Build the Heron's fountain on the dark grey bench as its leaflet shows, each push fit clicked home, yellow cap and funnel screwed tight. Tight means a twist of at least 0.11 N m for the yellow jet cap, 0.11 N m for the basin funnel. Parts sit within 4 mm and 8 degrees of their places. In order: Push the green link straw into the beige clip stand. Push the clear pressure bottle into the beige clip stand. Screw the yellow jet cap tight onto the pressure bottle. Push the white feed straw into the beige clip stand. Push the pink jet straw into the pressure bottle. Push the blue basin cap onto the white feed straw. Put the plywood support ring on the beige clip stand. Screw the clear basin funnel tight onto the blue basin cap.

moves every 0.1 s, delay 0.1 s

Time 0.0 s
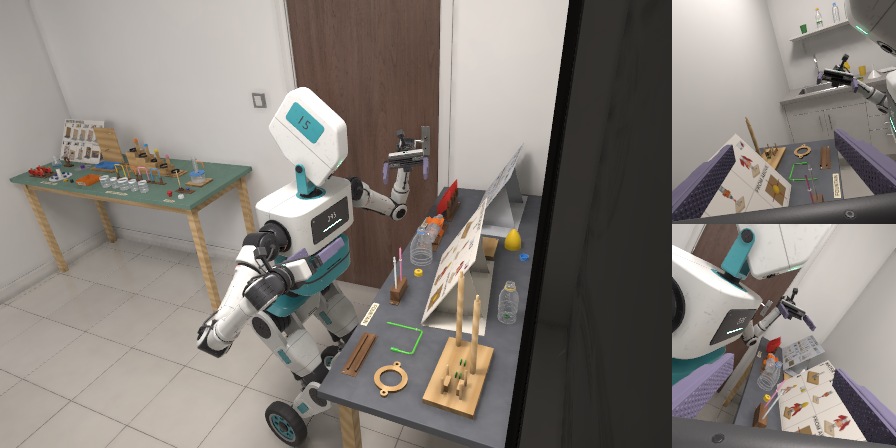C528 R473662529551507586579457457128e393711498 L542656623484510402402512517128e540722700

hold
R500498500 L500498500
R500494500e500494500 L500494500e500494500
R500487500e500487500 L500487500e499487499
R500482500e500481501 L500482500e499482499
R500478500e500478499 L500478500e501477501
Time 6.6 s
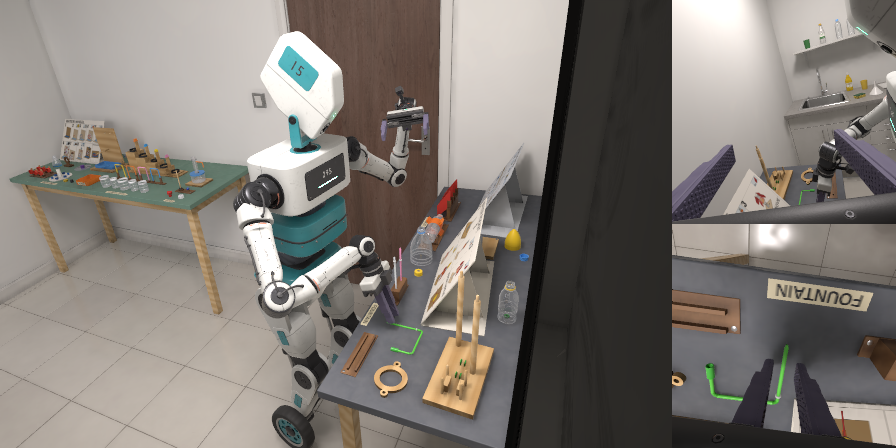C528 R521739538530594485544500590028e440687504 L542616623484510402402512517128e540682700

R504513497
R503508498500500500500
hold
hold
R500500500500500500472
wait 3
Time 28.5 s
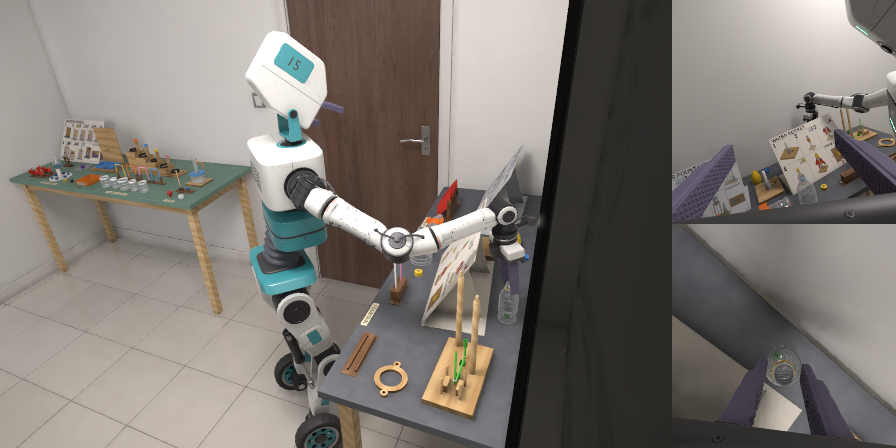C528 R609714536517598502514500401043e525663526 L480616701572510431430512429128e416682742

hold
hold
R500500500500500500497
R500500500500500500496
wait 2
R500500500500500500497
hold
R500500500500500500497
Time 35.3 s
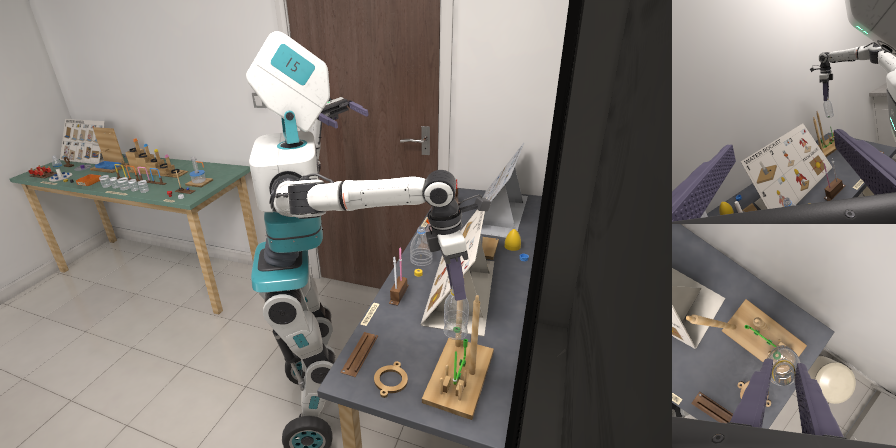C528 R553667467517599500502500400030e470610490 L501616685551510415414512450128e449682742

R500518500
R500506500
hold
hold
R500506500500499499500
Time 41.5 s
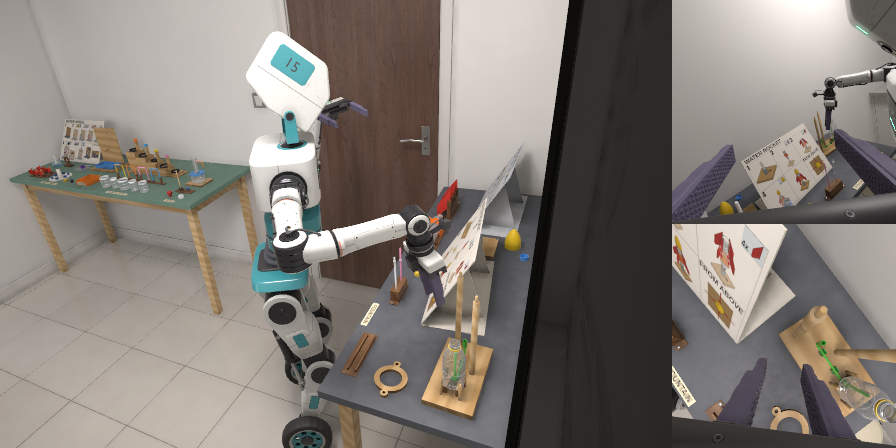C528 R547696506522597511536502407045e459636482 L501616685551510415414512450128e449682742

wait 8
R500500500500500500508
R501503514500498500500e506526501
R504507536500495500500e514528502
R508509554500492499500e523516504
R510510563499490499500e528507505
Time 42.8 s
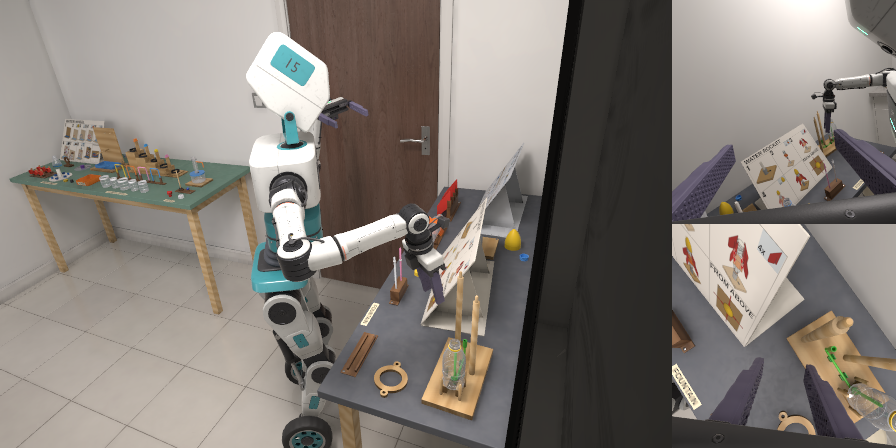C528 R548698516521597512540503409053e463643483 L501616684551510415414512450128e449682742

R510511566499489499500e533504507
R510510566499489499500e538509511
R510509562498490500500e540516514
R509508555498492500500
R509508552499492500500
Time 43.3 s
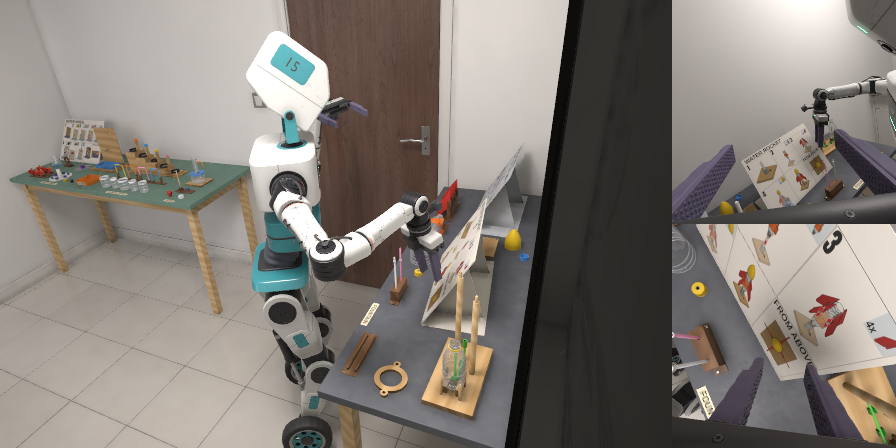C528 R552703549520597512556499417053e483650491 L501616685551510415414512450128e449682742

R508508552499491501500
R508509552498491501500
R508510552497491501500
R506512552497490502500
R504514551497489502500
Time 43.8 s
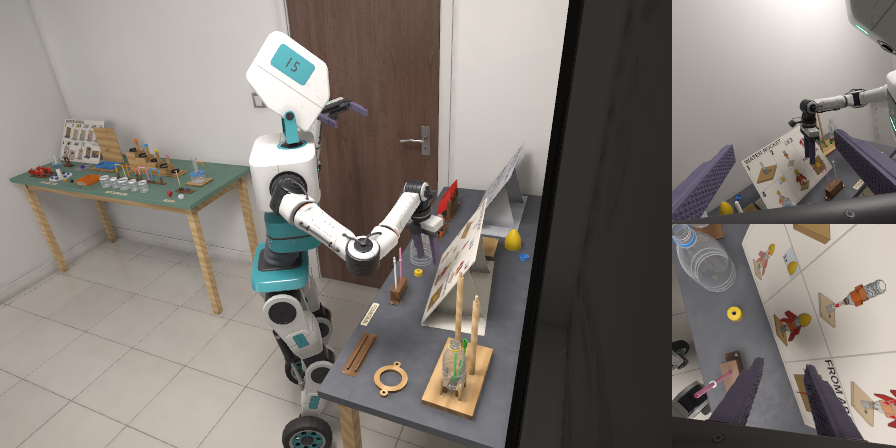C528 R555708578515598511570497429053e504658509 L501616685551510415414512450128e449682742

R501518549496488503500
R498522548495488504500
R495528543495487505500
R493534536495486505500e516506536
R493533525496487505500e510505527
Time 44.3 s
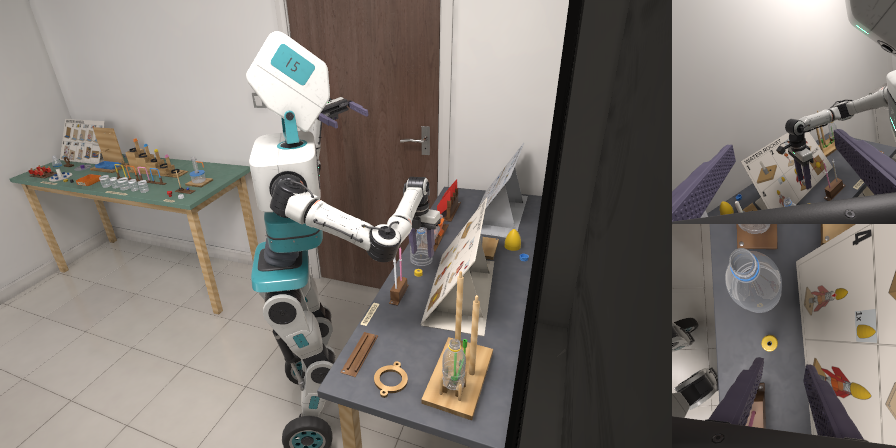C528 R552722602505600503585498448053e517663533 L501616685551510415414512450128e449682742

R495528513497489505500
R497519505498493503500
R498508501
hold
hold
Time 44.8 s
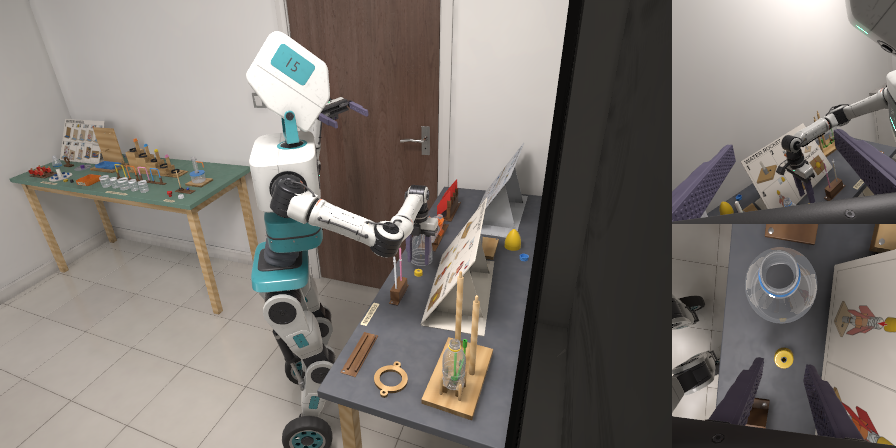C528 R551731606500600500591500458053e518665539 L501616685551510415414512450128e449682742

R501502500
R501512501
R500521501501501500500
R500522500
R500518500
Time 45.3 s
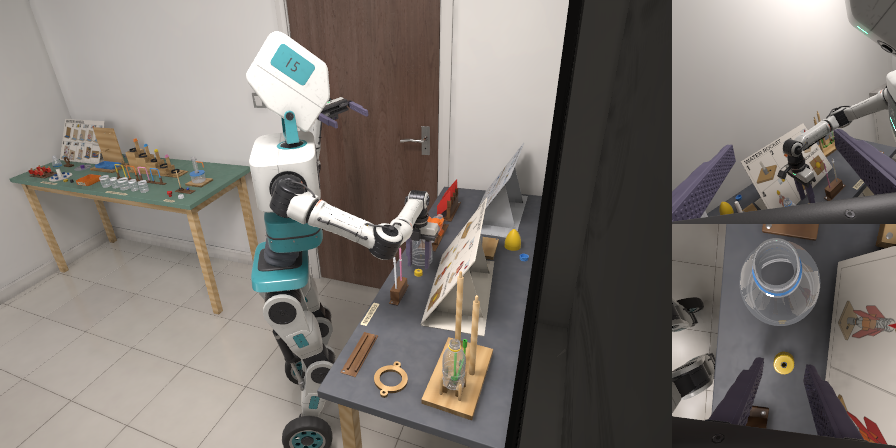C528 R551738606500600500590500457053e517668539 L501616685551510415414512450128e449682742

R500515500
R500514500
R500509500
hold
hold
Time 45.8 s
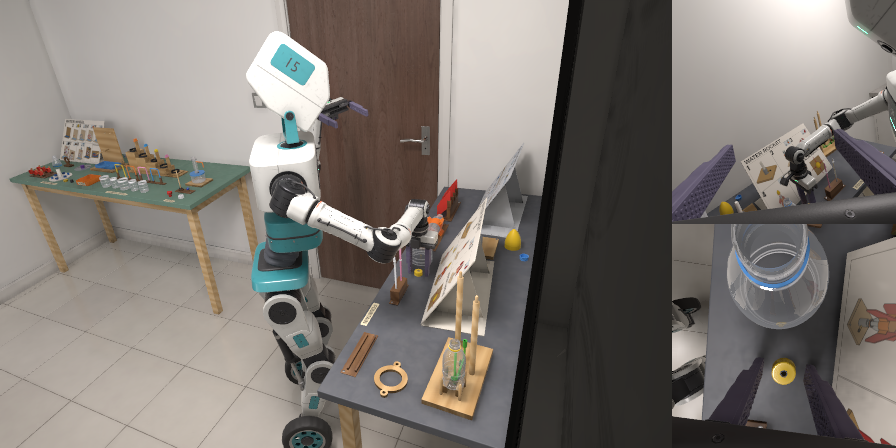C528 R551744606500600501590500457053e516670539 L501616685551510415414512450128e449682742

R500500500500500500494
hold
hold
R500499500500500500494
hold
R500500500500500500494
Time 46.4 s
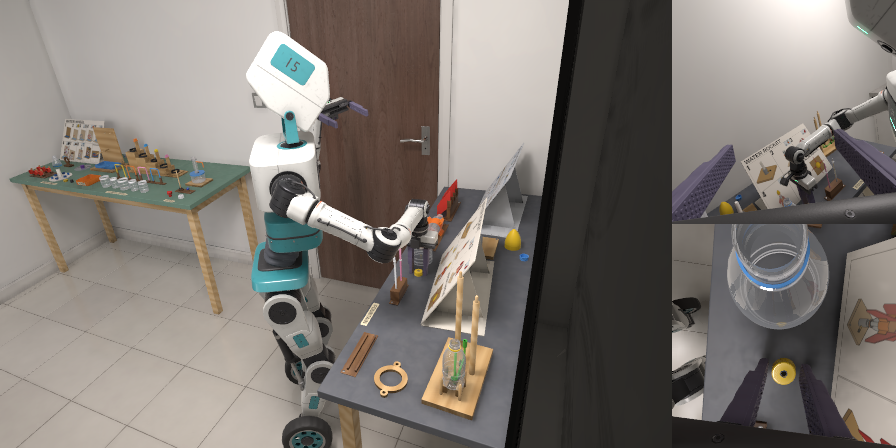C528 R551744606500600501590500457040e516670539 L501616685551510415414512450128e449682742

hold
R500500500500500500494
hold
R500500500500500500494
hold
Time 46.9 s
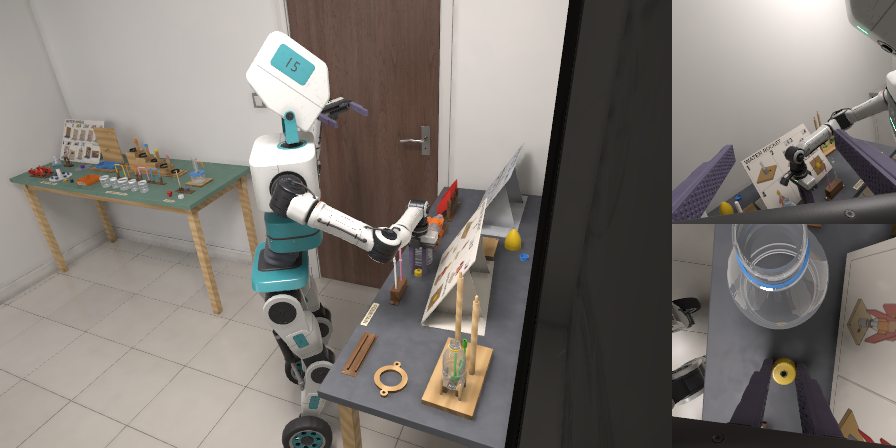C528 R551744606500600501590500457030e516670539 L501616685551510415414512450128e449682742

R500500500500500500494
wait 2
R500485500
R500470498
R502462490
R503460481500499500500
R503465469500499499500
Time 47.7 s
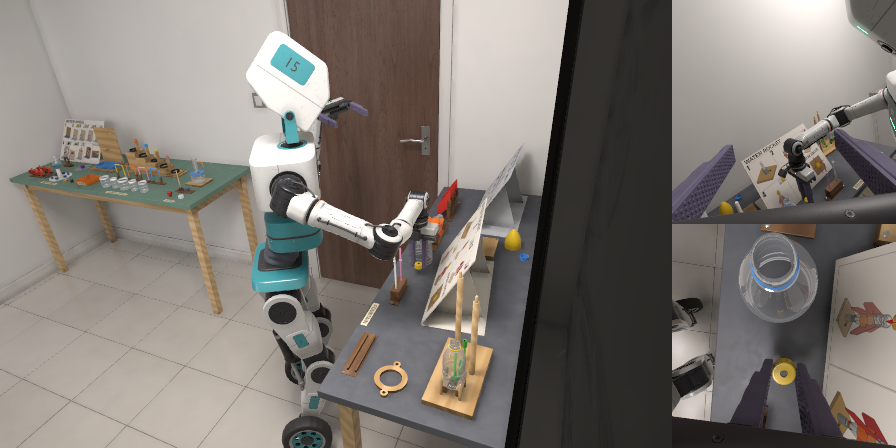C528 R551731603501600501590500457030e517664534 L501616685551510415414512450128e449682742

R502473459
R501479453
R499482451499500500500
R497483450
R495484450
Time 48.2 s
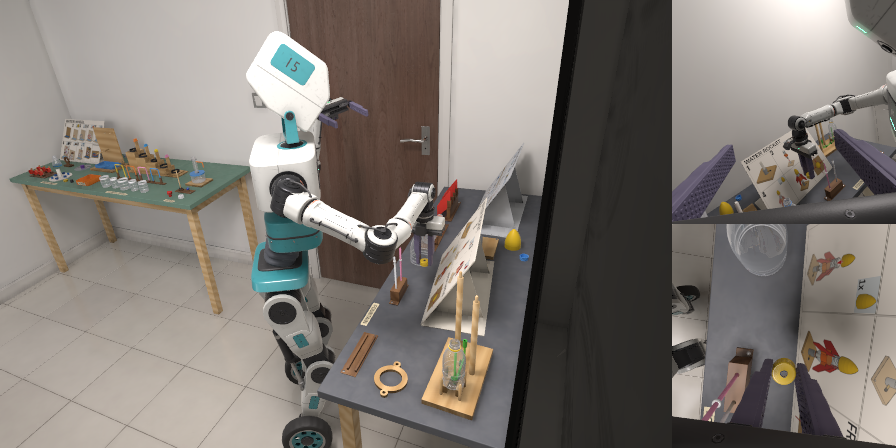C528 R553717579502600501591498458030e509656514 L501616685551510414414512450128e449682742

R494484451500499500500
R493485451
R492485451
R492485451
R492485451499501500500
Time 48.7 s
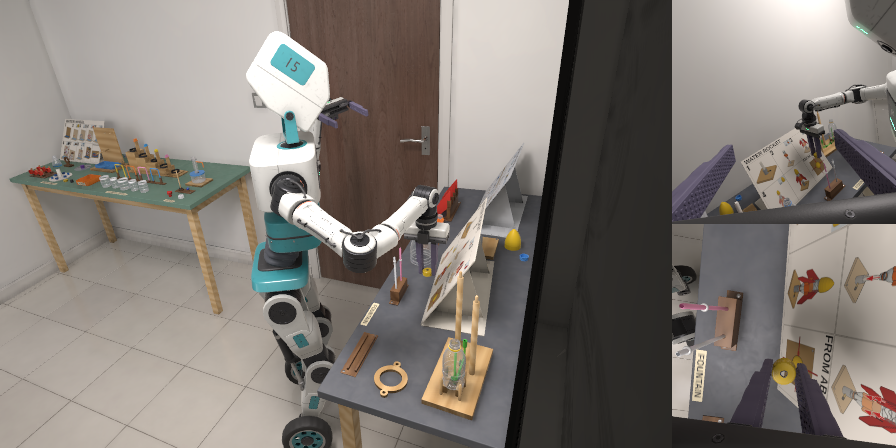C528 R550708552503600501591498459030e493649497 L501616685551510414414512450128e449682742

R491485451
R491484451
R492484450
R493485450
R494486450
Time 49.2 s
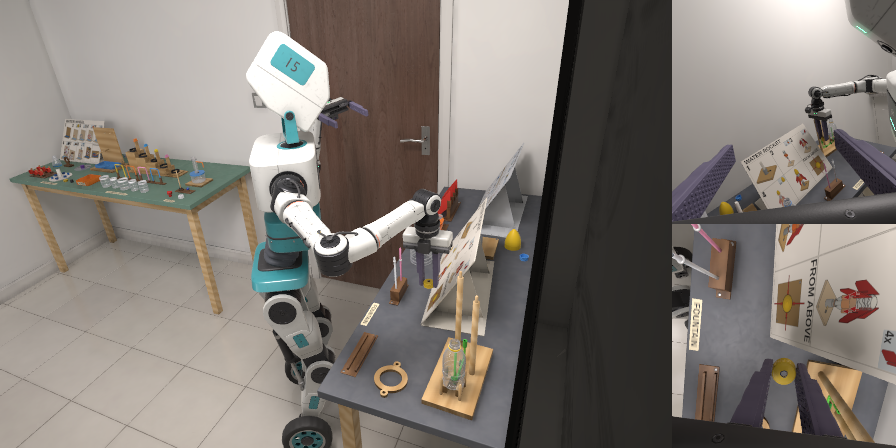C528 R546699524503600501591498458030e478643488 L500616685551510414414512450128e449682742

R496485450500501501500
R497485450
R498487450
R501488450499501500500
R503490449
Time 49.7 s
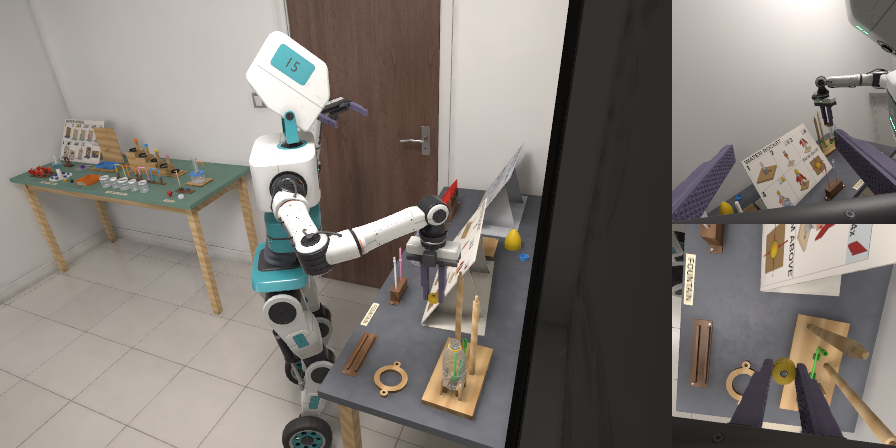C528 R546692497502600501590499457030e472640485 L500616685551510415414512450128e449682742

R506493449499501501500
R508497450
R510503454499501501500
R509512465498502501500
R507518478
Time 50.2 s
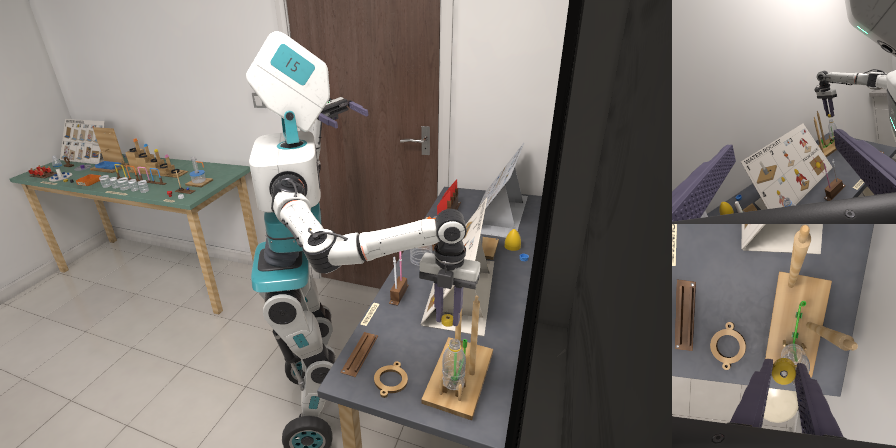C528 R550690470500600502589501455030e480640489 L501616685551510415414512450128e449682742

R504512489
R502504497
hold
hold
hold
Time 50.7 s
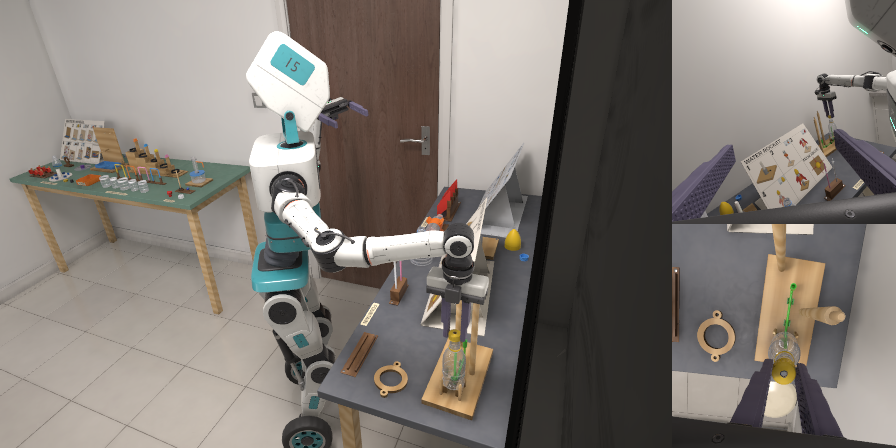C528 R552694466500600500589500454030e481641489 L501616685551510415414512450128e449682742

hold
hold
R501500500
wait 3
R500505501
R500511501
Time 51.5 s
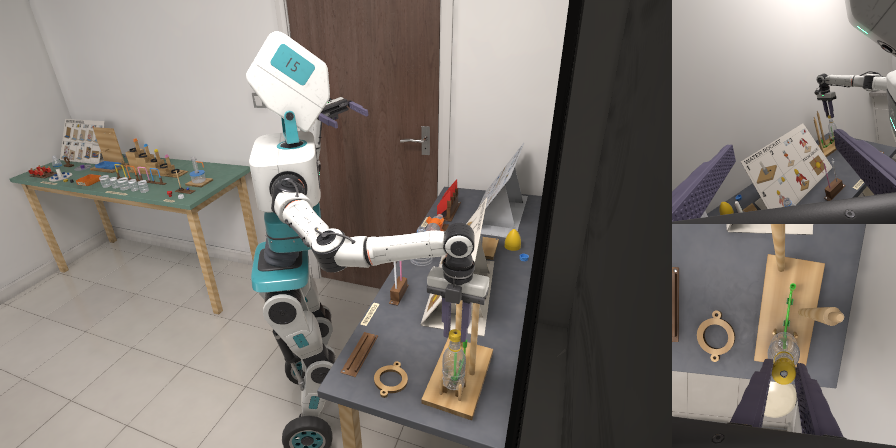C528 R552695466500600500589500454030e482641489 L501616685551510415414512450128e449682742

R500511500
R500509500
R500508500
R500507500
R499504500
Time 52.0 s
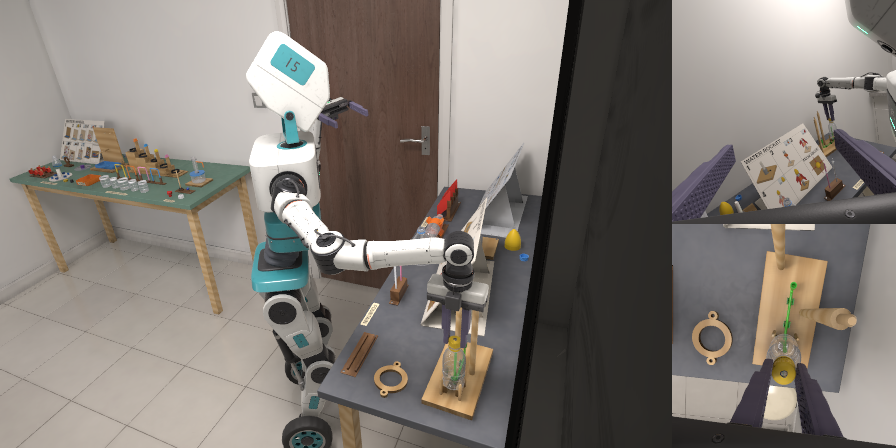C528 R552700466500600500589500454030e481643489 L501616685551510415414512450128e449682742

hold
hold
R500503500501513500500
R500505500501526500500
R500505500500537500500
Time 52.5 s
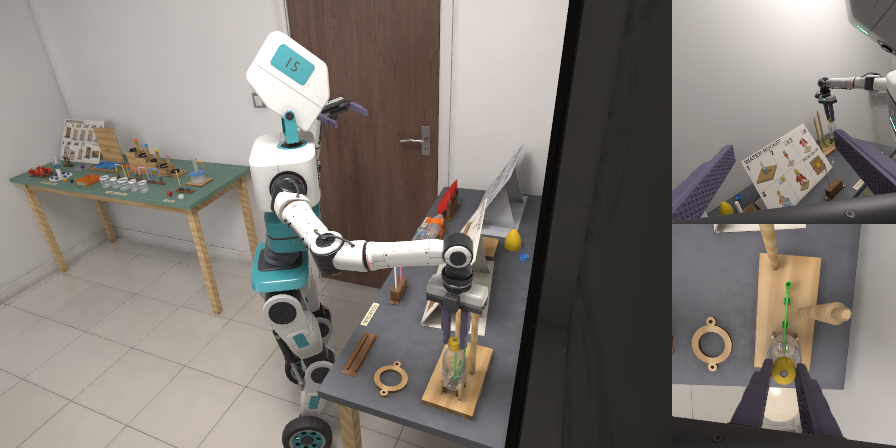C528 R552701466501600501579500438030e481643489 L500616685551510415414512450128e449682742

R500505500500544501500
R500505500501547501500e499498500
R500505500500548500500
R500505500500549500500
R500505500501549500500
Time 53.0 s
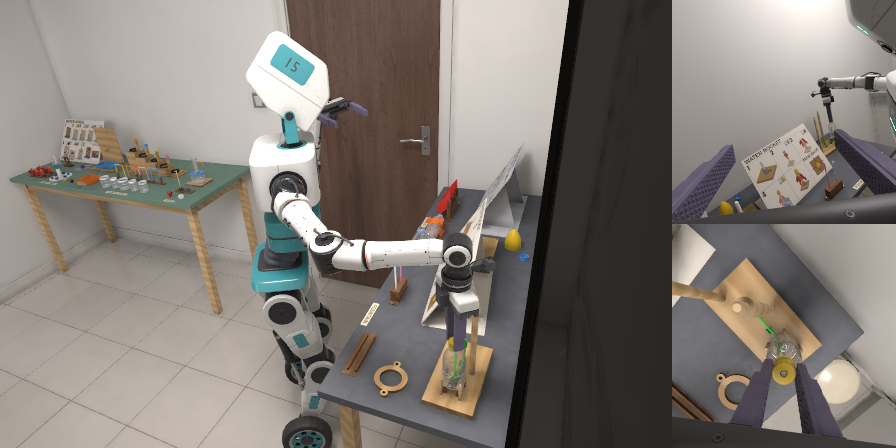C528 R552701466501600500503500400030e480642489 L500616685551510415414512450128e449682742

R500505500501548500500
R500504501500548500500
R500504501500548501500
R500504501501548500500
R500504501501549500500
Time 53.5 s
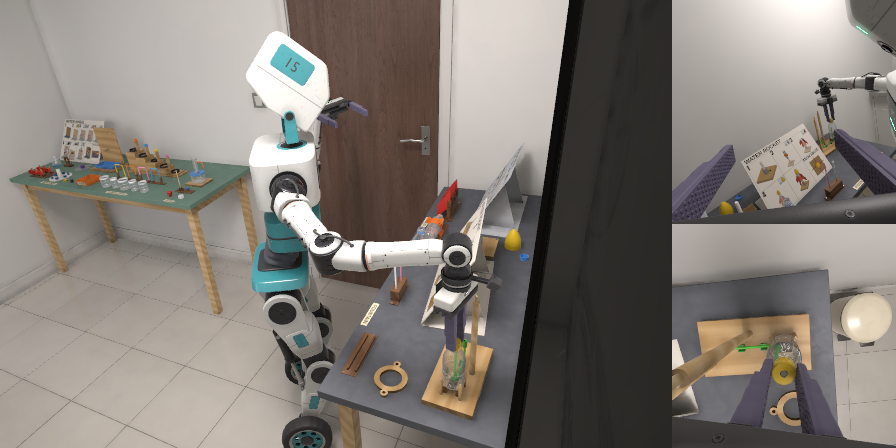C528 R552701466501600500429500429030e480643489 L500616685551510415414512450128e449682742

R500504501501549500500
R500504501500548501500
R500504501500548500500
R500504501501548500500
R501504501501548500500
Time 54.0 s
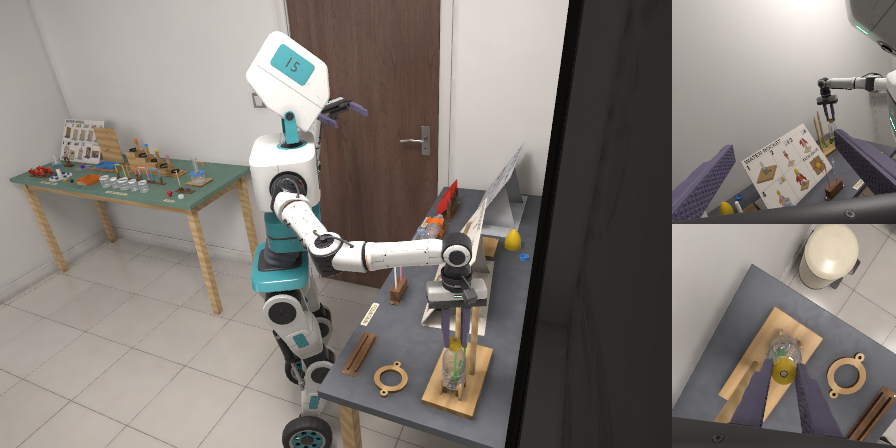C528 R552701466501600499402501522030e480643489 L500616685551510415414512450128e449682742

R501504501501549500500
R501504501500549500500
R501504501500548500500
R501503501501546500500
R501503501501540500500
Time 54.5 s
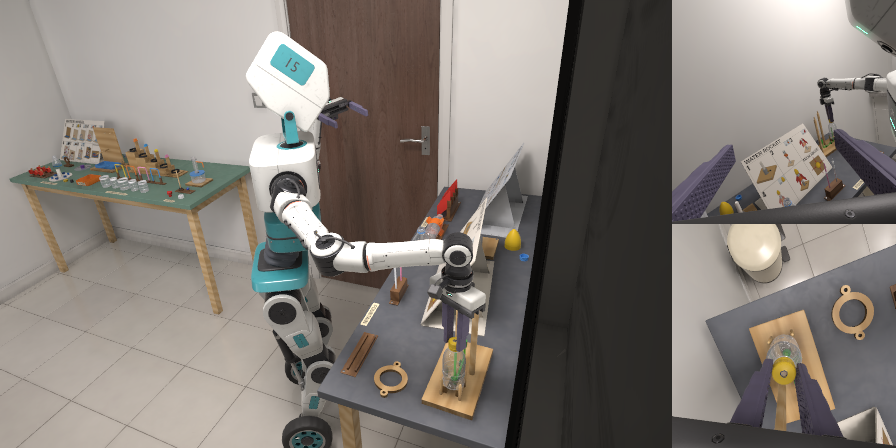C528 R552701466500600499457501590030e481644489 L500616685551510415414512450128e449682742

R501503501500531500500
R501503501500518500500
hold
hold
R501499500
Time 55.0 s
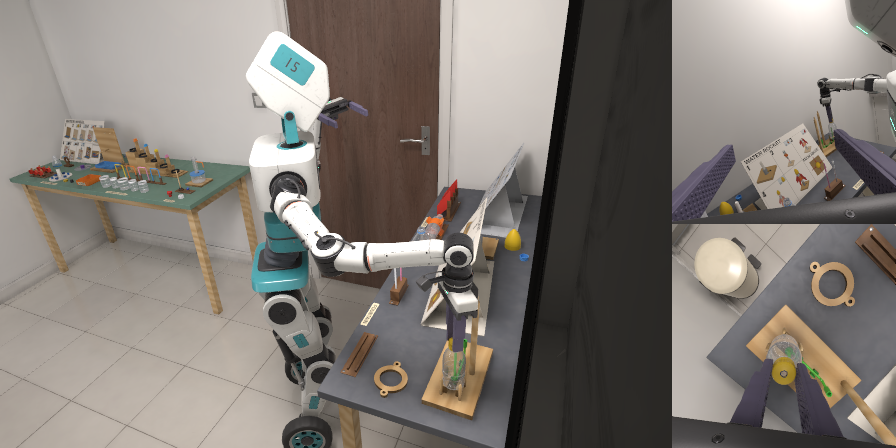C528 R552701466500600499485501599030e481644489 L500616685551510415414512450128e449682742

R501496500
R501495500
hold
hold
hold
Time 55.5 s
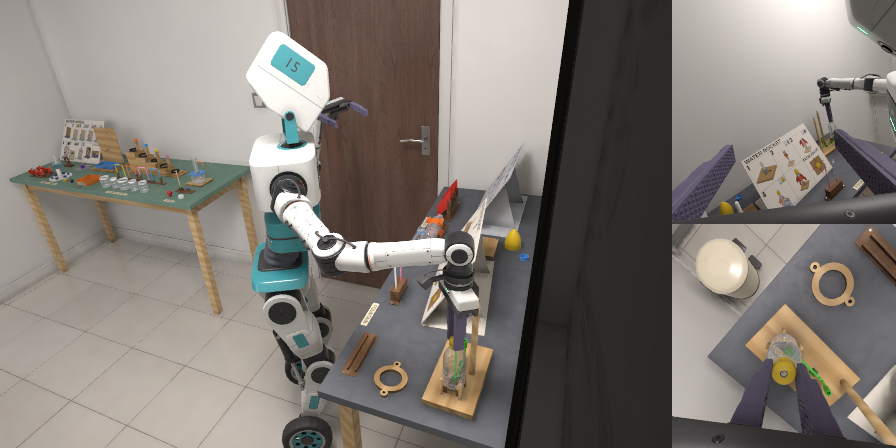C528 R552700466499600499485501599030e482644489 L501616685551510415414512450128e449682742

R500501501
R500503501501500500513
hold
hold
hold
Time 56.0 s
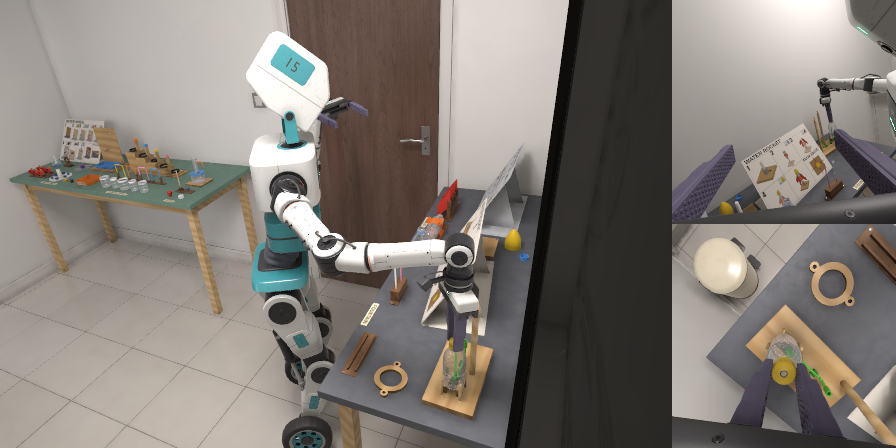C528 R552701466499600500485500599040e482644489 L501616685551510415414512450128e449682742

hold
hold
R499501500500498500500
R500501500500488500500
R500500499500475500500
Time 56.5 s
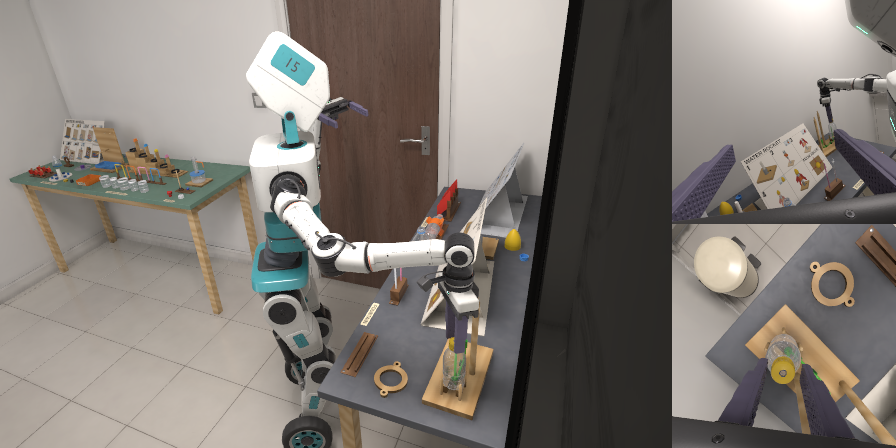C528 R552701467499600500477500597043e481644489 L501616685551510415414512450128e449682742

R500500500500463500500
R500500500500454500500
R500500500500451499500
R500500500500451499500
R499500500500450500500
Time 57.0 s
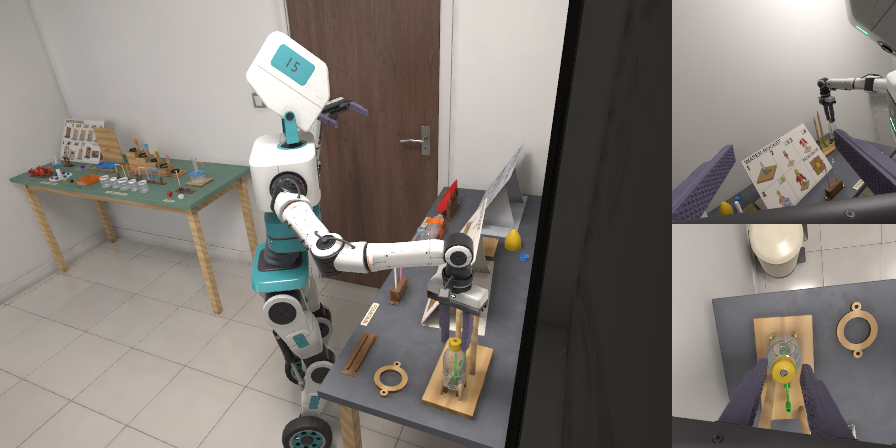C528 R552701466500600500413501549043e480644489 L501616685551510415414512450128e449682742

R500500500500450500500
R500500500499451500500
R500500500499451500500
R500500500500450500500
R500500500500450500500e499496499
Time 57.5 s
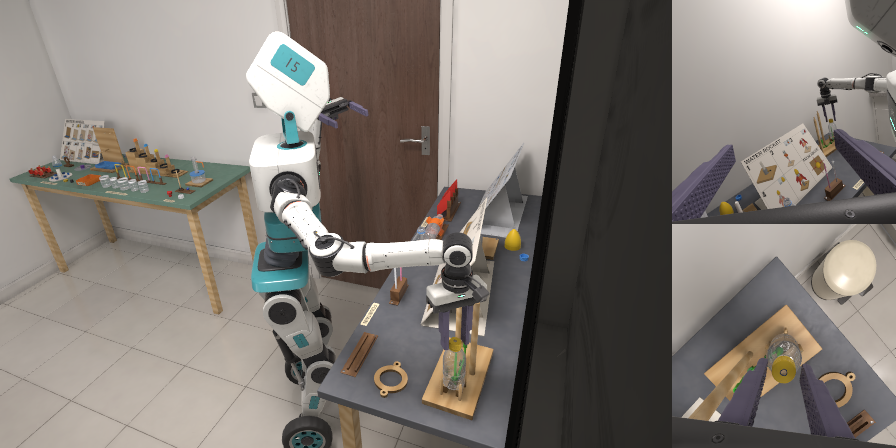C528 R552701467501600500410500457043e480644489 L501616685551510415414512450128e449682742

R500500500500450500500
R500500499500451500500
R500500500500451500500
R500500500500452500500
R500500500500459500500
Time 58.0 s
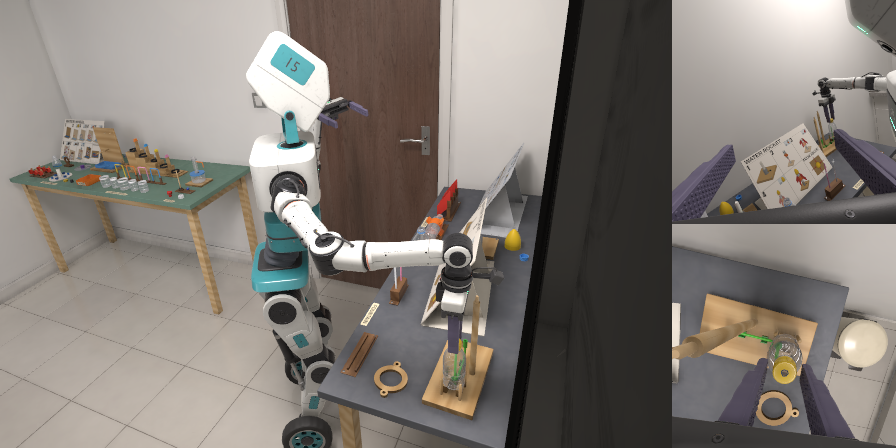C528 R552701466501600500481500402043e480643489 L501616685551510415414512450128e449682742

R500500500500468500494
R500500500500482500500
hold
R500500500500499500494
hold
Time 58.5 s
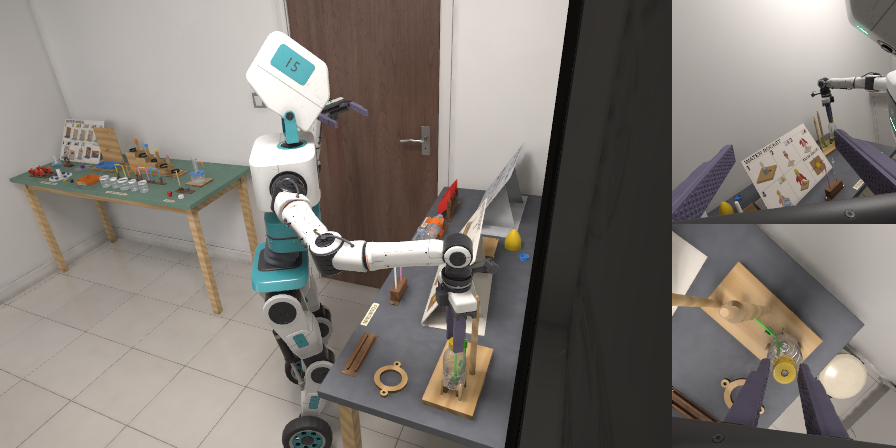C528 R552701466501600500512500401030e480643489 L501616685551510415414512450128e449682742

R500500500500501500494
hold
R500500500500500500494
R500500500500502500500
R500500500500512500500
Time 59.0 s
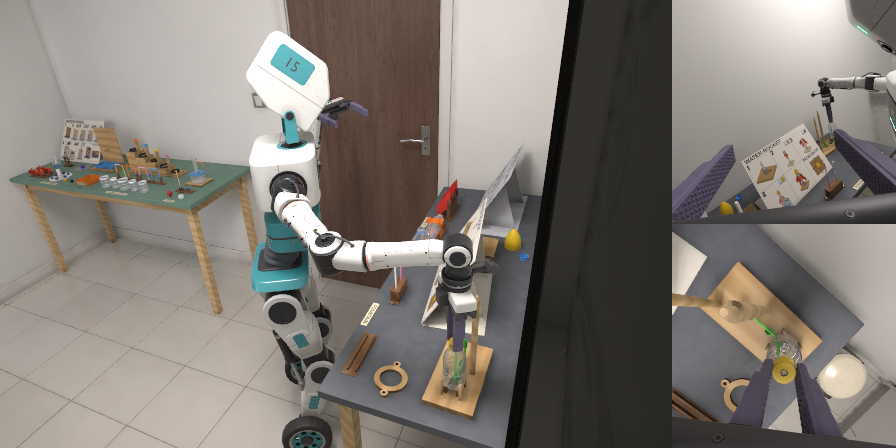C528 R552701466501600500510500401030e480643489 L501616685551510415414512450128e449682742

R500501500500524500500
R500501500500535500500
R500501500500542500500
R500501500500546500500
R500502500500547500500
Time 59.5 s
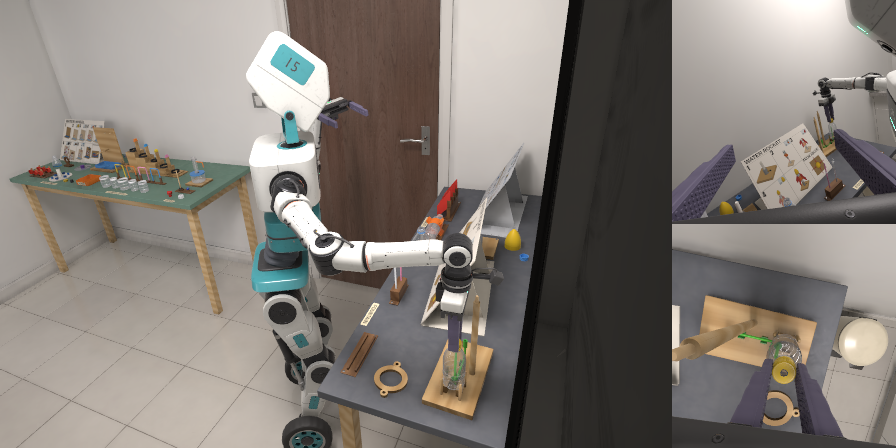C528 R552701466501600500446500416030e480643489 L500616685551510415414512450128e449682742

R500502500500546500500
R500502500500546500500
R500502500500547500500
R500503500500547500500
R500503500500547500500
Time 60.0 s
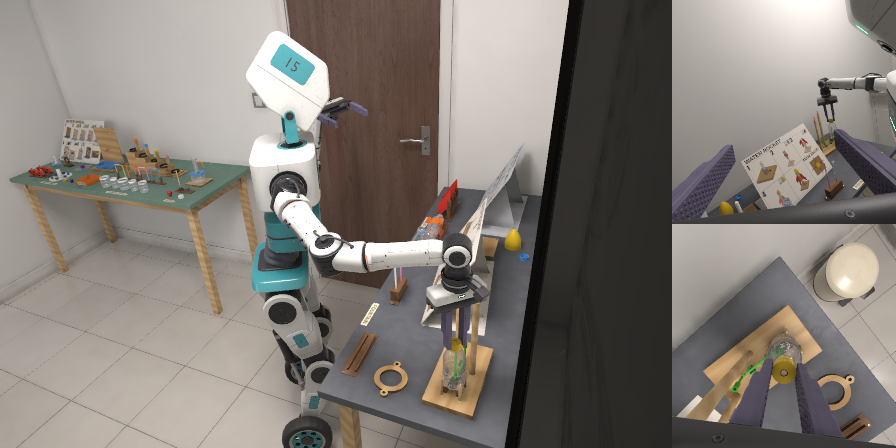C528 R552701466501600499401501489030e480644489 L500616685551510415414512450128e449682742

R500503500500545500500
R500503500500538500500
R500504500500530500500
R500504500500518500500
hold
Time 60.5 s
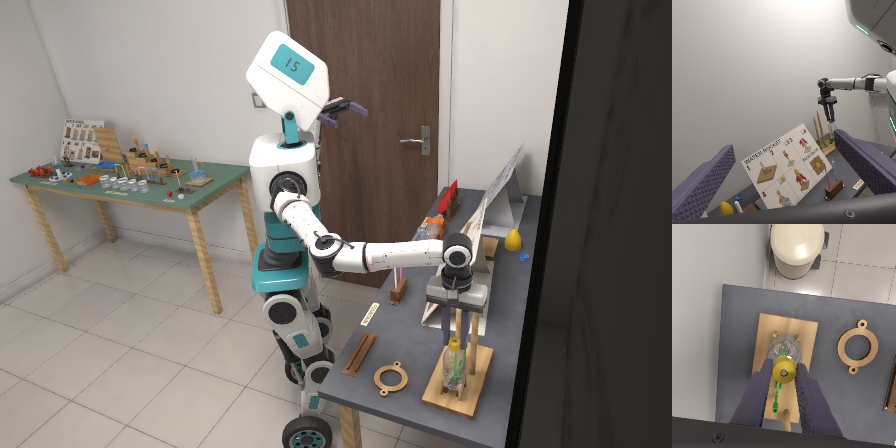C528 R552701466501600499413501549030e480644489 L500616685551510415414512450128e449682742

hold
R500502500501500501490
R500500500501500501513
hold
hold
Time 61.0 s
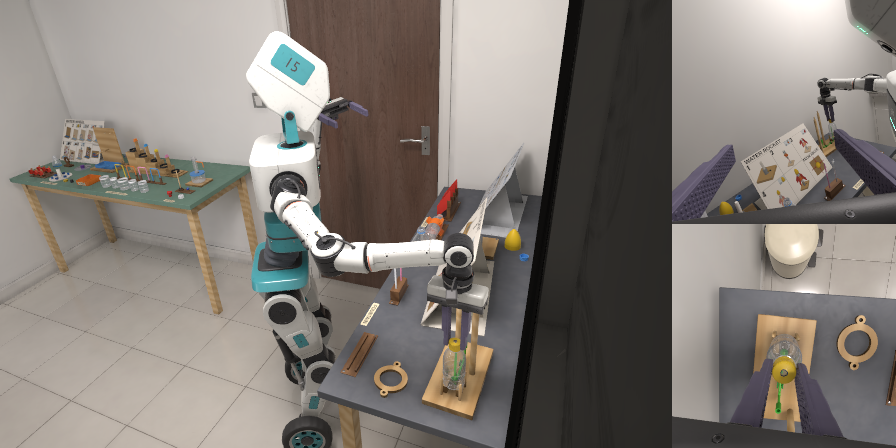C528 R552701466500600499413500550029e481644489 L501616685551510415414512450128e449682742

hold
hold
hold
R500484500
R500469500500499499486
R500468501500493498500
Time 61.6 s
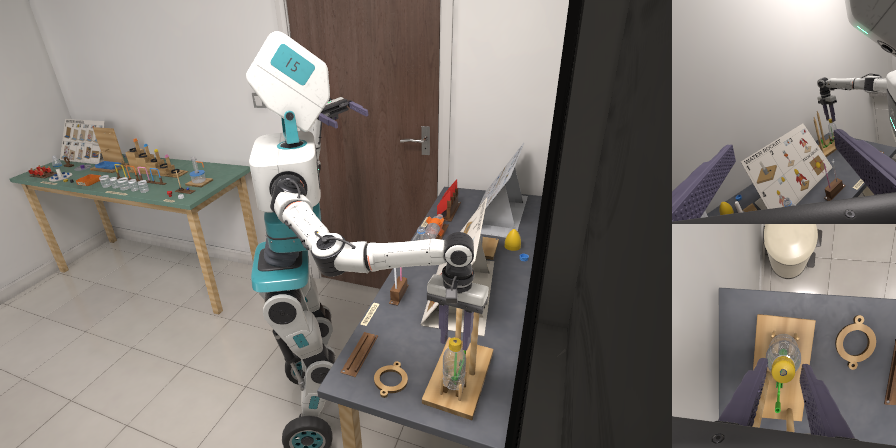C528 R552697466500600500413500550043e481642489 L501616685551510415414512450128e449682742

R500475502501487498500
R502484502502484498500
R502491503502482497500
R501496504501481497500
R500497504501482497500
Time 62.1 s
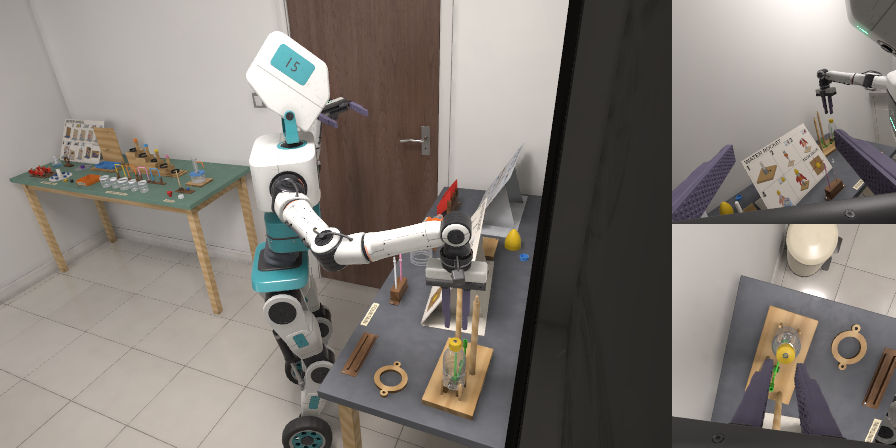C528 R552686468505600503403504525029e481640489 L501616685551510415414512450128e449682742

R500498505502482496500
R500499506502482496500
R500500507501482496500
R499501508501482496500
R498503508502482496500
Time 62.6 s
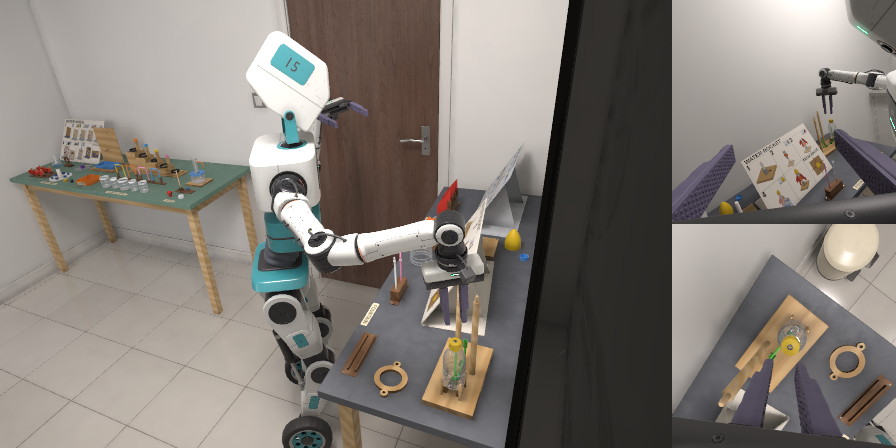C528 R552686471510599508401510490029e476640487 L501616685551510415414512450128e449682742

R499504509502482495500
R499505510501482495500
R498505511501482495500
R497506512501483495500
R497506512501483495500
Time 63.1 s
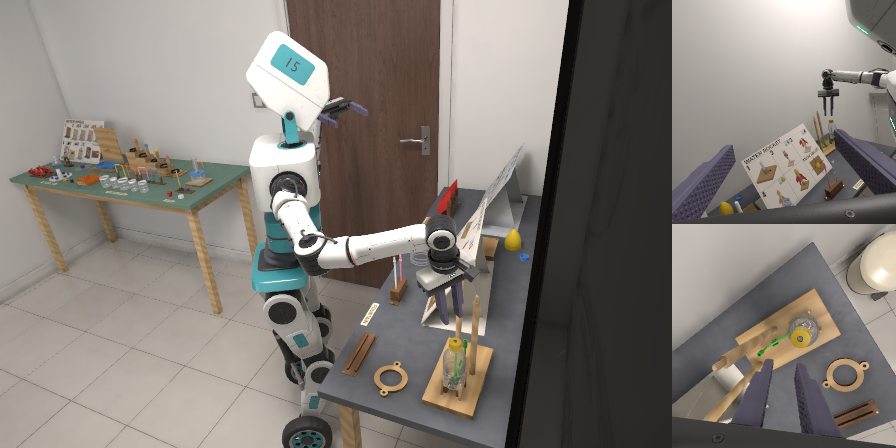C528 R551688476514598514410519460029e471640485 L501616685551510415414512450128e449682742

R497507513501482495500
R496508514501482495500
R495508515501482494500
R495508515501482494500
R495509515501483494500
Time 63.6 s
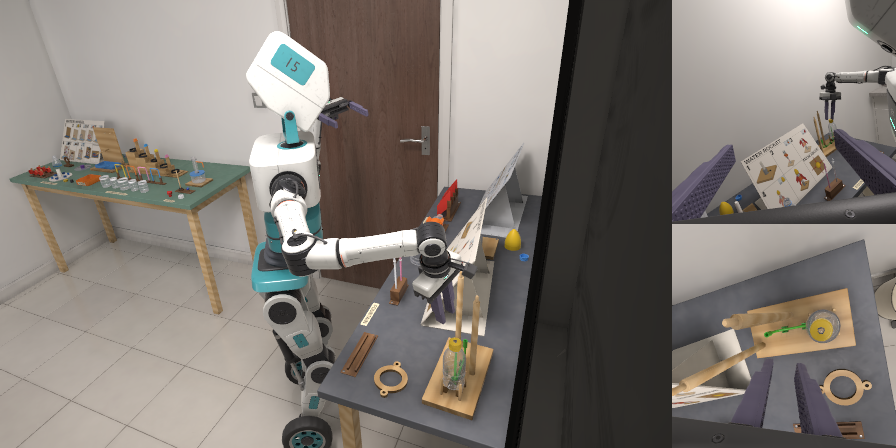C528 R548692484519596522434529431029e462638483 L501616685551510415414512450128e449682742

R495510517501483494500
R495510518501483494500
R495509516500484494500
R496505510500490496500
hold
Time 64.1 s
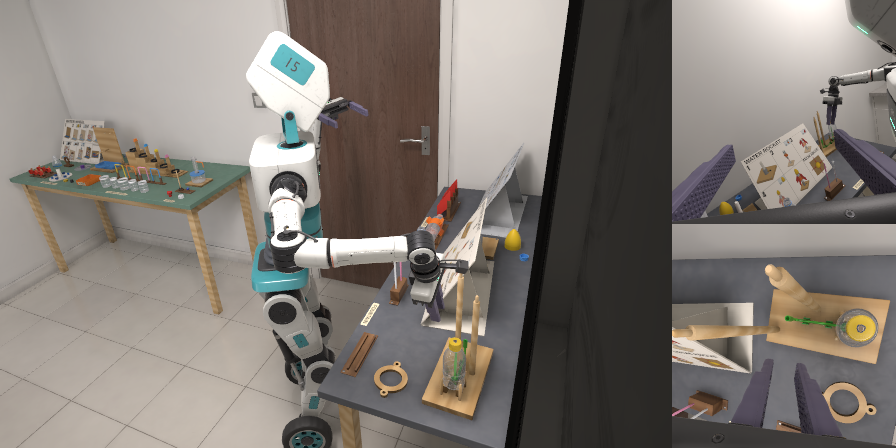C528 R545698493521593529462535414029e456635482 L501616685551510415414512450128e449682742

R500500500
hold
R500501501500499499500
R497504508500492497500
R494508516500486495500
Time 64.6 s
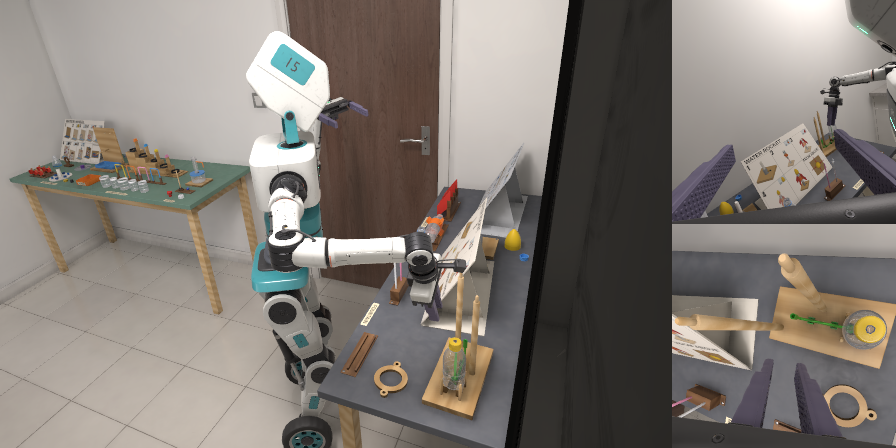C528 R545698493522593529464536414029e456635482 L501616685551510415414512450128e449682742

R493510520500483493500
R493510521501483493500e490497499
R492511521501483493500e492499500
R492510522500483492500
R491510523500483492500
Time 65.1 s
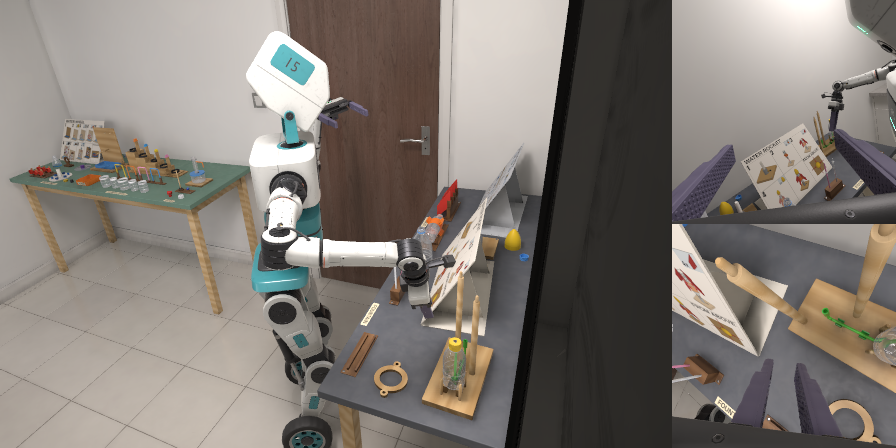C528 R541704505523590538499539408029e450632482 L501616685551510415414512450128e449682742

R492509523501483492500
R491509523501483492500
R491509525500483492500
R491509526500484492500
R491508526500484492500
